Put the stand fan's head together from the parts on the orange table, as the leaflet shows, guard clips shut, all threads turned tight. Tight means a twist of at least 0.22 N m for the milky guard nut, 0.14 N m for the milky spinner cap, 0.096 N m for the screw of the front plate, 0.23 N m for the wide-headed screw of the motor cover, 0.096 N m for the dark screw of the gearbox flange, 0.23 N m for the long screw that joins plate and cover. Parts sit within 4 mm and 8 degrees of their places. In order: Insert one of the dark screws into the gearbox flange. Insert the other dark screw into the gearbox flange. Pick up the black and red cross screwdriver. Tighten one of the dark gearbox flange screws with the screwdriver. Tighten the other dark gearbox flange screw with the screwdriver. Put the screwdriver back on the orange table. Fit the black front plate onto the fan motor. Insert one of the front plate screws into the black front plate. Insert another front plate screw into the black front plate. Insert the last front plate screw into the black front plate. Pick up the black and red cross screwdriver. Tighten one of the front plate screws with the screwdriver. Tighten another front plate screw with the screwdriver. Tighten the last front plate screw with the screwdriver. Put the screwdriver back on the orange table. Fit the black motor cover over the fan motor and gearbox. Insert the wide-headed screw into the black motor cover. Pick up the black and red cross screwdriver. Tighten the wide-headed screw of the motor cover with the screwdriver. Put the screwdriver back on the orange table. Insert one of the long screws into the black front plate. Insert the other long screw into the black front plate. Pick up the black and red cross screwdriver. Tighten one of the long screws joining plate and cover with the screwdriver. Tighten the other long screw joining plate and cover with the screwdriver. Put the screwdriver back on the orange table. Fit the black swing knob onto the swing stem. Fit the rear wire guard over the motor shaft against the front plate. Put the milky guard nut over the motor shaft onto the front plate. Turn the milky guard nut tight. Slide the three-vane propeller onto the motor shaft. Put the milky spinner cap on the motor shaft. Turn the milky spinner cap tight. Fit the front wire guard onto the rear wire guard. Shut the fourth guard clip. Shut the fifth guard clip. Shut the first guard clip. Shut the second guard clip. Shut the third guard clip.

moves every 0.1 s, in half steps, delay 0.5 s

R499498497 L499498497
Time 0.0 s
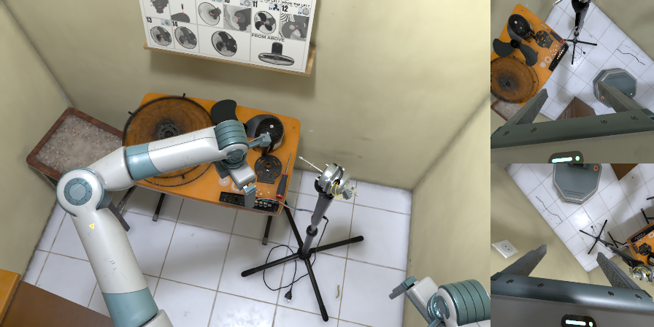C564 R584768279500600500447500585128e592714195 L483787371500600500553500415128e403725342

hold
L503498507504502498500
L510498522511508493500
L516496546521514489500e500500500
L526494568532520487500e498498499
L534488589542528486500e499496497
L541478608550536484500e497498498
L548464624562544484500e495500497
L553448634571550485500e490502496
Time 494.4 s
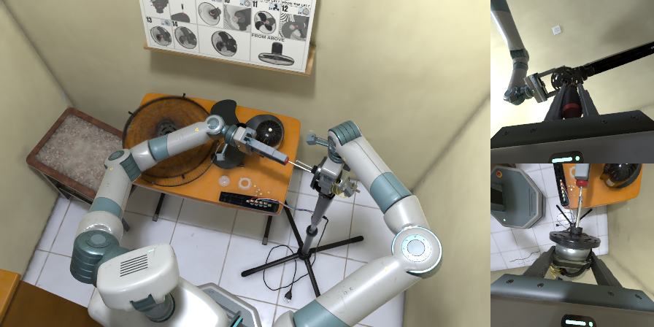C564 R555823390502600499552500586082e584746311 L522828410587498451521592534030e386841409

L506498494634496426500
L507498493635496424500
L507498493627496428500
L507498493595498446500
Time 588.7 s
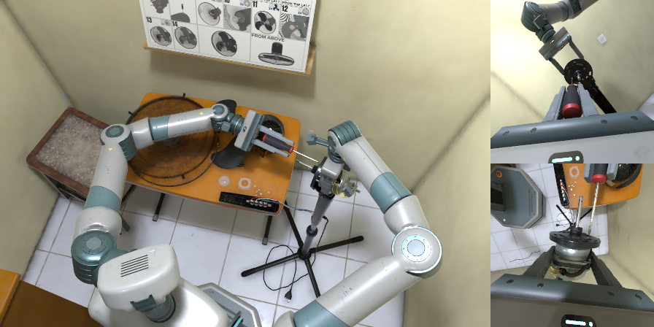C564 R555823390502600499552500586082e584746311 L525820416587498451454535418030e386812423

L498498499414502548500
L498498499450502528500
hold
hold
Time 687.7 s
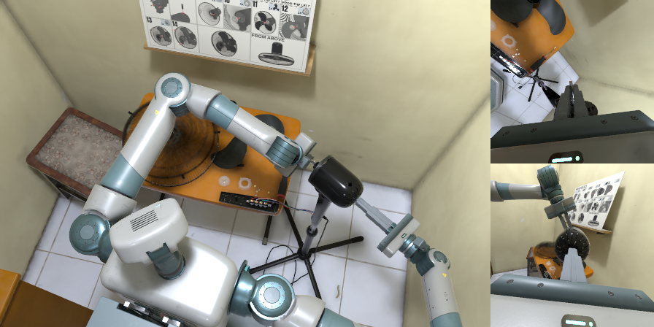C564 R573818372431503573573500569000e600783246 L539823410536586535562449560007e441758428

L498498496498500499500
hold
hold
hold
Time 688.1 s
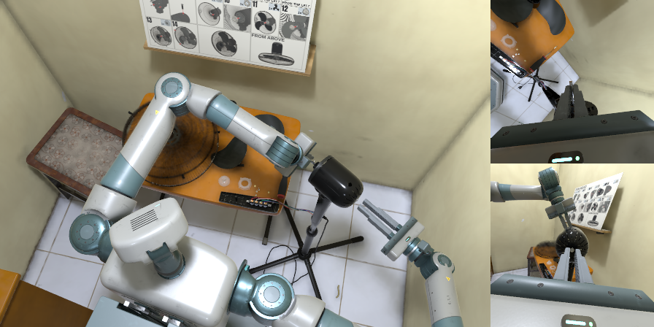C564 R576818368431503573573500569013e599783244 L539823410536586535562449560007e441758428

hold
L499498497498500499517
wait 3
L490484494
L479460485
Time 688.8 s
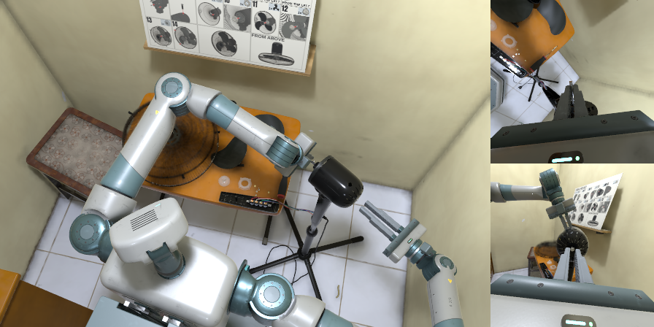C564 R576818368431503573573500569013e599783244 L539823410536586535562450560007e441758428

L468434475
L460420473500502500500e477442495
L454442497499510506497e464460506
L453490541496520514500
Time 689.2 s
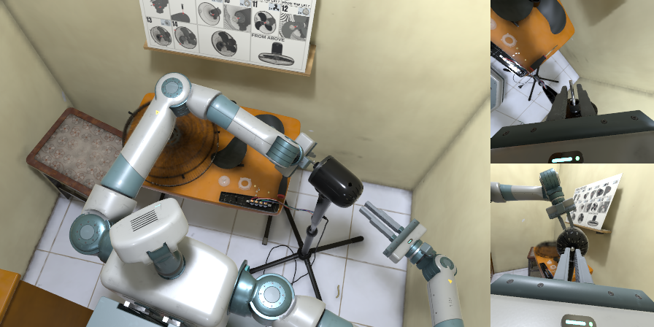C564 R576818368431503573573500569013e599783243 L539823409536587535562450561024e441758428

L453544579492528521500
L458584601491536522497
L464606600489540521494
L467620590488546519500
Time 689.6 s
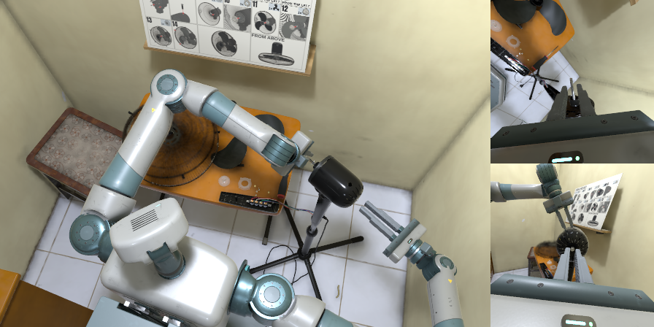C564 R576818368431503573573500569013e599783244 L535814406537586534562450560024e437751428

L471632576489550517500
L476640565490554515500
L479648553490556513497
L482650543491558511500
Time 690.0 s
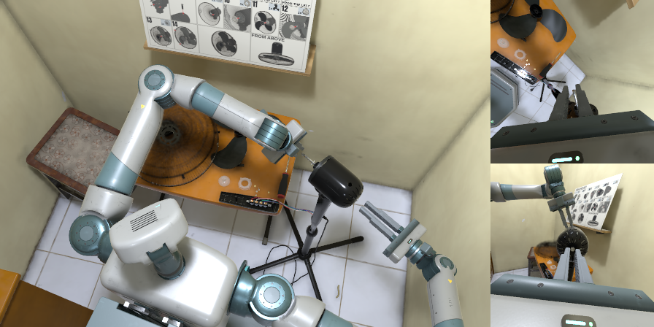C564 R576818368431503573573500569013e599783244 L528820418532591526575459552015e427759434

R498498499 L486654534491558506500
L489656526493560503500
L490654520496556500500
L492650516497552498500
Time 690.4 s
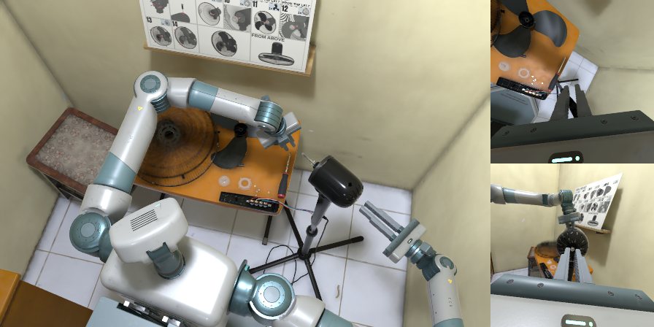C564 R576818368431503573573500569013e599783243 L525841430528595512590470531012e422774438

L498636511498542499500
L506616501499528497500
L508586498
L507550497501506498500
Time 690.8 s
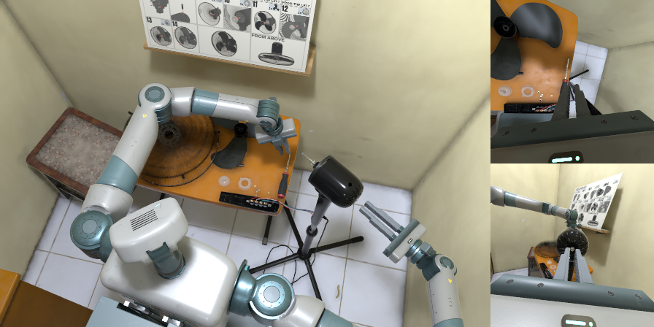C564 R576818368431503573573500569013e599783243 L523865436525597498597475503012e421791438

hold
hold
L498500499
hold
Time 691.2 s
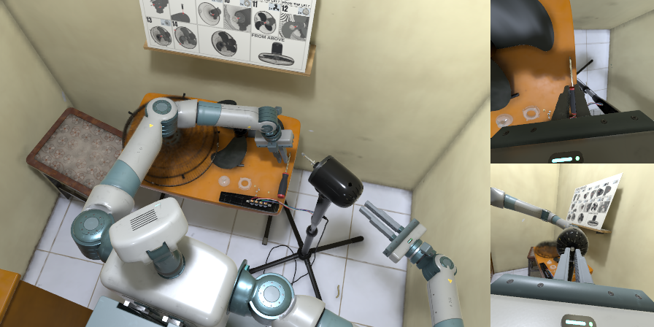C564 R576818368431503573573500569013e599783243 L523888437525596490595474481012e424804435

hold
L502512497
L509526494500502500500
L510536492
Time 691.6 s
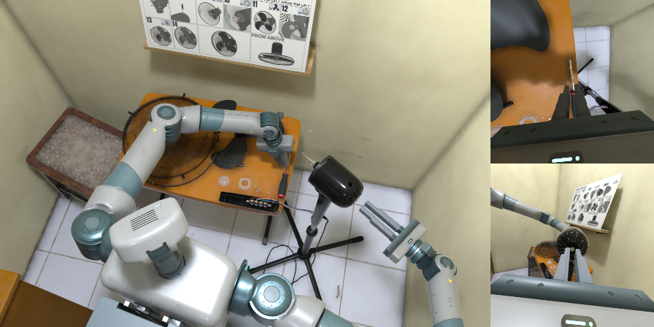C564 R576818368431503573573500569013e599783243 L524891437525596491595474480012e424806434

L513536491
L510534492
L508528495
L505520496
hold
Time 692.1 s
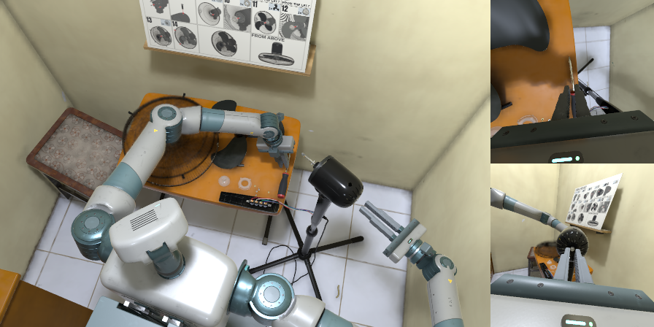C564 R576818368431503573573500569013e599783243 L525894437525596491594474480012e426808433

hold
L498500499500500500488
hold
hold
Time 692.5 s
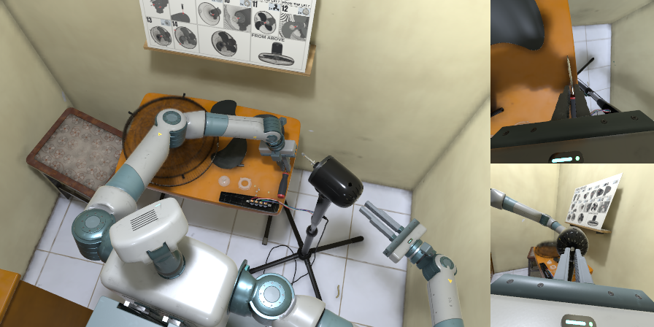C564 R576818368431503573573500569013e599783244 L526899436524597490594474480012e428811431

hold
hold
hold
L500474507
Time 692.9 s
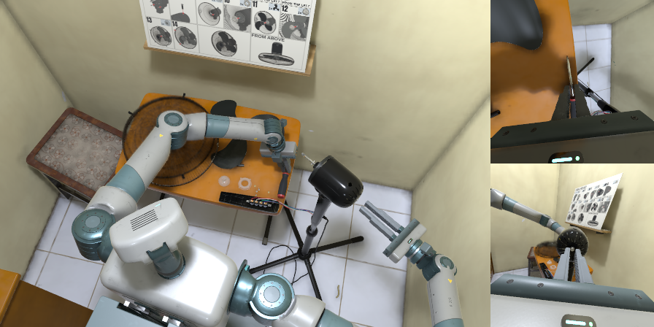C564 R576818368431503573573500569013e599783243 L527900436524597490594474480004e429812431

L502448515
L501416522
L499398521
L494384517
R500494496 L490378508494496501500
R514482478501498498500 L478376475479482508500
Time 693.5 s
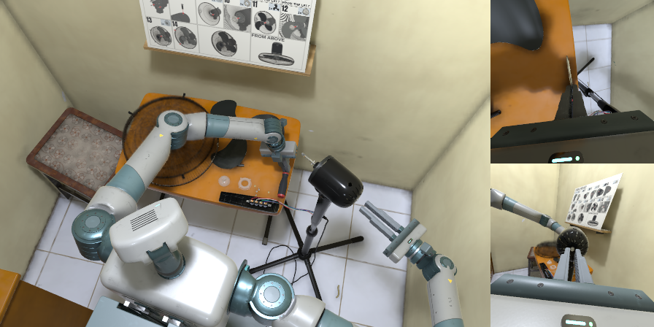C564 R576818368431503573573500569013e599783244 L527898437524597491594474480004e429810432

R520466461503496495513 L465376436460466515500e486440515
R487442457512482484500 L455378401444452522500
R441424463522468472520 L448378383435446528500
R397414480531456462500 L445378373432446533500
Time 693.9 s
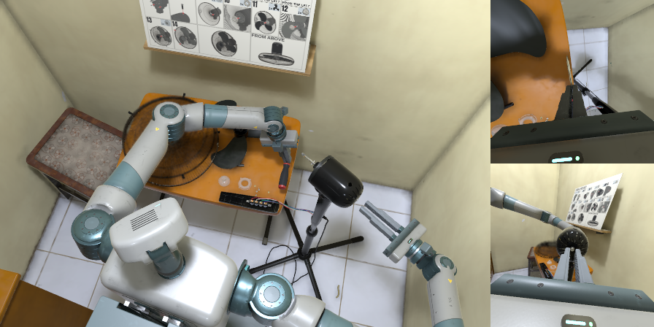C564 R577818368431503573573500569013e599783243 L527881440524596490595474480004e427801435

R373416492535450456509 L441378371431448539500
R360420498537446455500 L441376371430452544500
R356426500539444453504 L441374371433454548500
R355430502540444454500 L443372372433460550500
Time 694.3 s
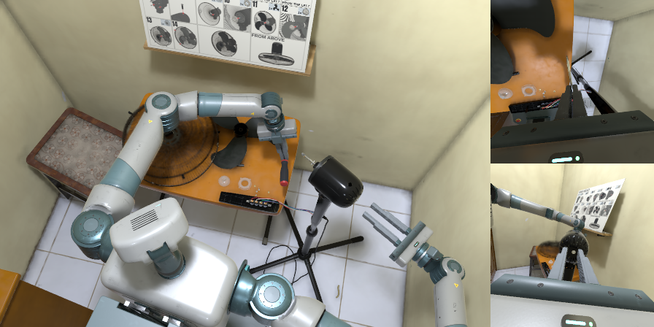C564 R574809362425504566565488575038e597782240 L520860425519593469598484511004e423792437

R356434504540444454500 L442372377436462554500e485484505
R355438506542446455500 L443372380436468557500e491486504
R362442506541448457500 L444370382437472560500e486488503
R398458505531462470500 L444370385439476563500
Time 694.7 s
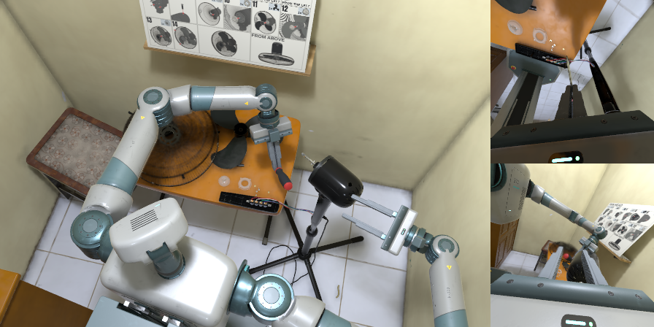C564 R555798362412513546539463584051e600782246 L512844408512582444593511536004e419789439

L446370391440482566500
R475490499509492494500 L448372394442486570500
L453378402446490568500
L463410430461494551500
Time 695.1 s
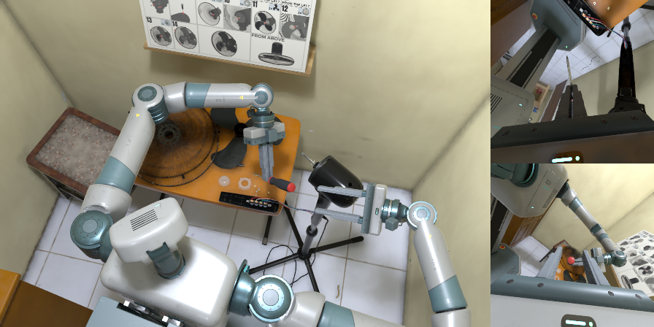C564 R533789363407528523502439579051e607780263 L504824389504562421576549542004e416786440

L477448462
L488478485488500511500
hold
hold
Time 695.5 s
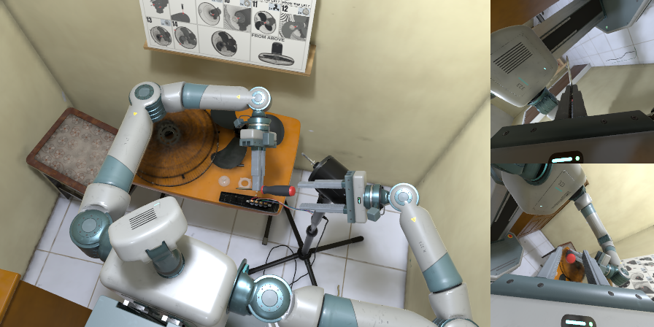C564 R526786363407534517490434574051e608777270 L496804373494535406548583528004e415785440

hold
hold
hold
R476506501
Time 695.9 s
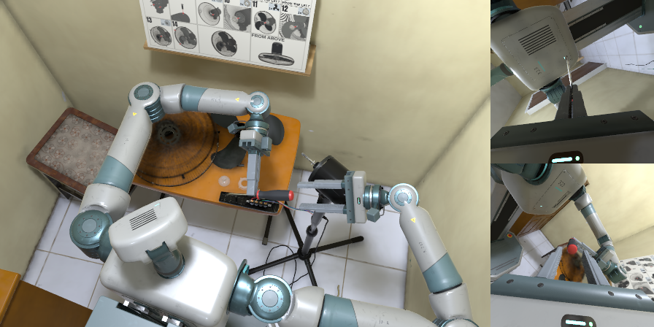C564 R526786363407534517490433574051e608777270 L493798368491524403536591519004e414786440

R454512506
R436520507
R430522510
R428522509
R428522509
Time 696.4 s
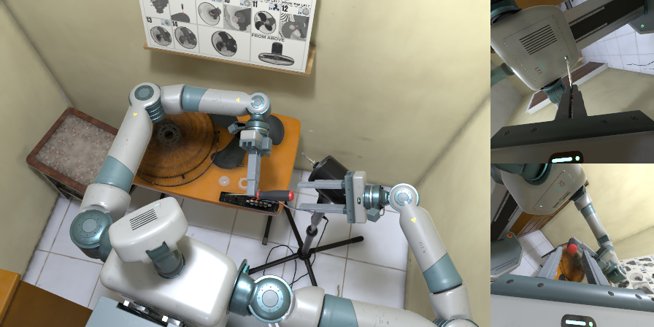C564 R526786363407533517490433574051e608777270 L493798368491524403536591519004e415786440

R428522509e505494548 Le504502500
R427524511
R427522511
R433520510
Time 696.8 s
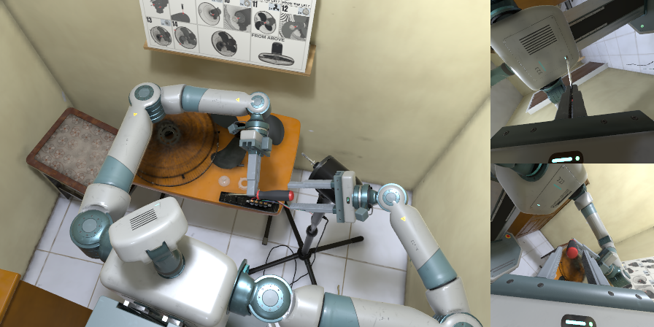C564 R517789365407534517489433574051e609777275 L493798368491524403536591519004e415786440

R451514507
R470508503
hold
hold
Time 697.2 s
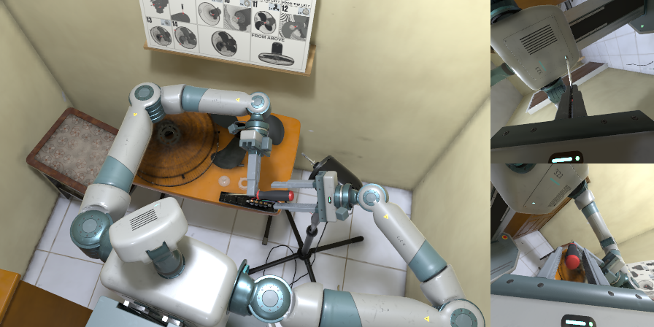C564 R506793367407534517489433574051e610777283 L494798368491524403536591519004e415786440

hold
hold
R498498499500500500460
R498498499500500500460
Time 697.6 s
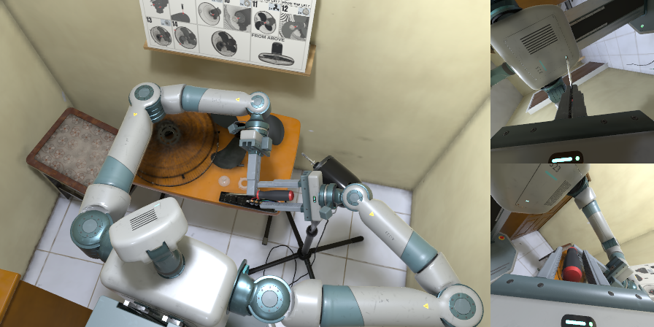C564 R499795368407534517490433574051e611776288 L493798368491524403536591519004e415786440

R498498499500500500460
hold
hold
hold
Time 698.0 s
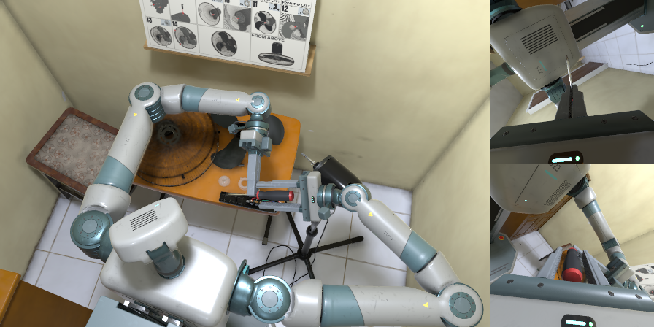C564 R498796368407534517490433574030e611776288 L493798368491524403536591519004e415786440

L497498498501500498518
hold
hold
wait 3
L501492529e503492499
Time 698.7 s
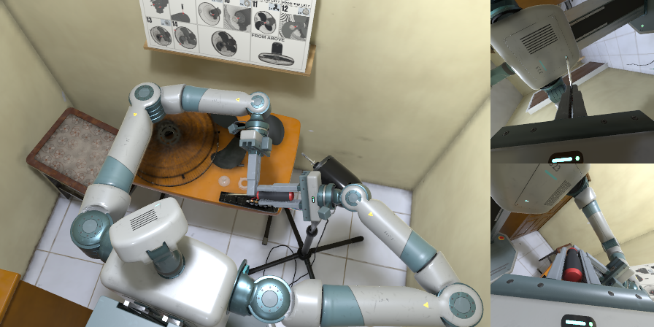C564 R499796368407533517490433574030e611776288 L493798368491524403536591519022e415786440

L504486557503500499500e503480499
L513486577515498498500
L521494577529494495500
L530504561546492491500
R505498496 L534512544555492487500
R546498486491508506500 L538518531562492487500
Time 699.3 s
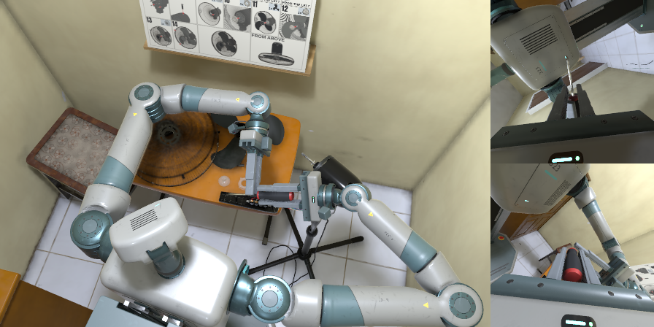C564 R499796368407533517490433574030e611776288 L494797371491524403537591520022e415785440

R598500476484514514500 L538522526563492485503
R638500464482522522500 L540522523566494485500e511406483
R657498456482524524500 L542520524565494482500e510406480
R662498452486526527500 L541518525565498482500e513404475
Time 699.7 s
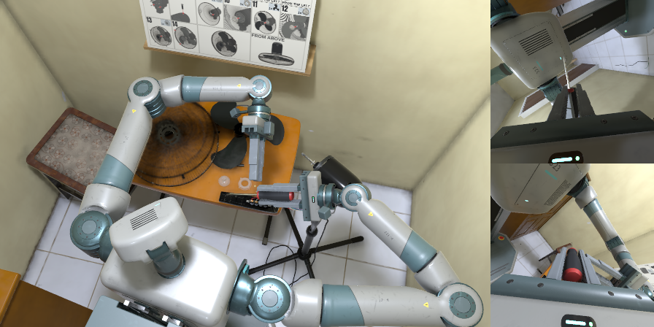C564 R499796368407533517490433574030e611776288 L498797381495539408539586535022e416774440

R662500452490526527500 L540518530567500480500
R662504452495528527500 L541516533567502480500
R663506453497530527500e451512397 L545514533567504480500
R665514455499532525500e455512410 L547512534567506480500
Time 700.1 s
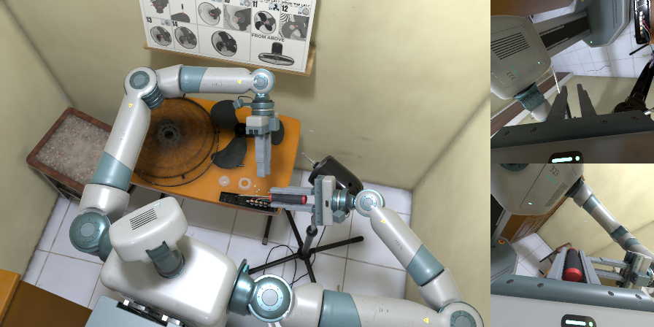C564 R514796365407528522501439579030e608780267 L504801386502568427543565562025e418760437

R667520458501534522500e462510429 L548510532567510480500
R668530466503538518500e467510444 L550508533566512477500
R668542473500542514500 L550506533566514477500
R666554483499544509500 L552504535567518476500
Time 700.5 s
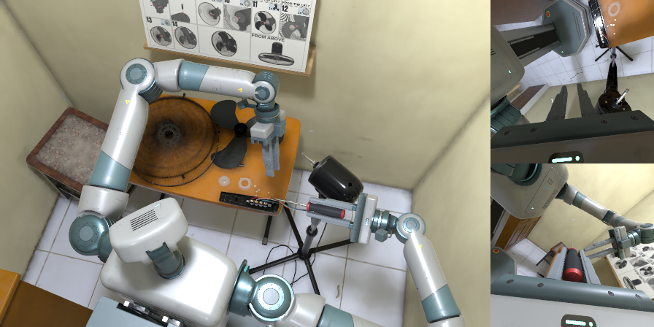C564 R539796358408515535521445580030e600782247 L511804390511589455548535580025e420746433

R659564491498544503500 L554502534566520477500
R626578494497536501500 L559510537566522477500
R586586497497526498500 L563520539562520480500
R546568498 L557540538546516484500e554492470
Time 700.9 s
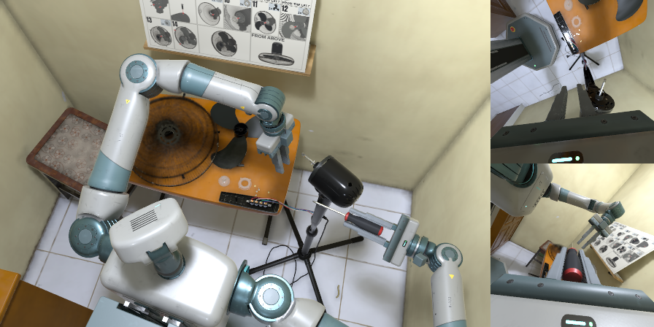C564 R566800351415504552543448574030e594783236 L519806396520597488554499584025e425734426

R519542500 L545554533
L527546524
R499504502498502499500 L513528513504502498500
hold
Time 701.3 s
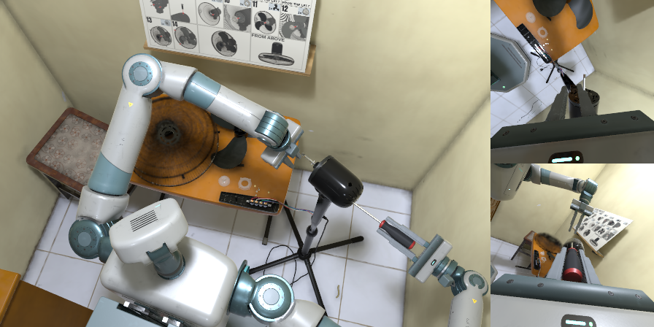C564 R590810349428502569559450563030e594784235 L528807401532593520560464571025e431726419

hold
hold
hold
L504512505
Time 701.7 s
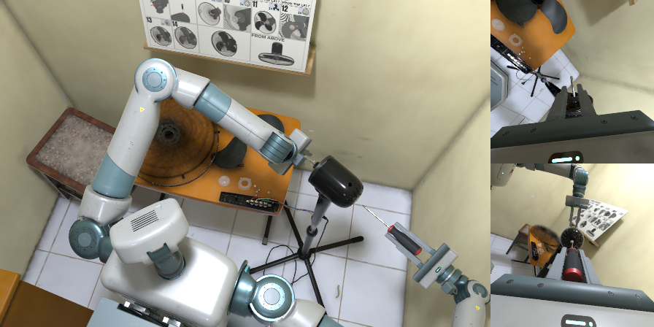C564 R594817349431503572562450561030e594784236 L536815407538587532562450561025e437728417

L510526511501500498500
L515538514
L515542514
L511532509
